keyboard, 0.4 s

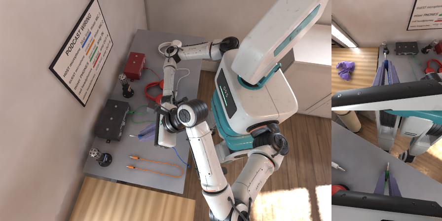R 81 1039 467, 32 94 7, 19 1 -98, 12. L -88 618 208, -58 81 3, 6 0 100, 13. Base. Camera 1854, -1 89 45, 100 1 0

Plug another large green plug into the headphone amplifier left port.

R> a5 r45 w9 i1 e5 j3 x12 L> x13
